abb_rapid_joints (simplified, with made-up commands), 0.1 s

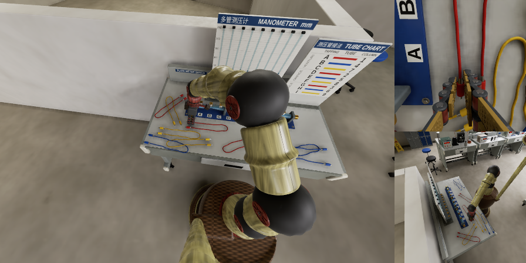R joints -27 9 35 89 8 44 -68, 528 286 28, 0 11 -99, -100 1 0, 12. Torso joints 73. Base. Camera 43 201 747, 49 4 -87, 10 -100 0
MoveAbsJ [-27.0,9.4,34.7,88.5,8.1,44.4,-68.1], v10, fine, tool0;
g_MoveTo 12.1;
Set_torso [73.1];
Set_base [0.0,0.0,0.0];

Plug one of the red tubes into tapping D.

MoveAbsJ [-27.4,6.5,33.4,89.6,4.1,46.3,-67.3], v150, fine, tool0;
g_MoveTo 0.1;
Set_base [0.2,0.0,0.0];
